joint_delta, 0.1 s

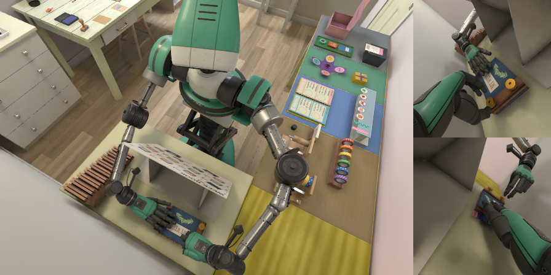R joints 65 4 -47 49 91 -72 -72, 567 83 787, -8 29 -95, -8 95 30, 30, tips 55 104 75, 27 144 97, 4 154 102, -18 145 97, -40 123 85. L joints 105 54 -107 65 144 -69 -96, 593 289 873, 14 -11 -98, 0 99 -12, 31, tips 15 -24 124, 24 -70 125, 6 -70 125, -10 -40 66, -21 -39 60. Torso joints 197. Base. Camera 620 309 1739, -44 -23 -87, -54 84 5

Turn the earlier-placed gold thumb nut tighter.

R496499501495499503493501t500500500i500500500m500500500r500500501l500499501 L500500500500500500500501t500500500i500500500m500500500r500500500l501500500 B500500500
